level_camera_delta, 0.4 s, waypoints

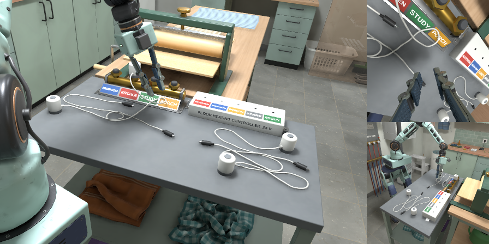R -54 416 826, 36 93 -3, 76 -28 59, 29. Base. Camera 538, 4 55 84, 100 -8 0

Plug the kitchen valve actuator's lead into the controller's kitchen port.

R534545440449482479500
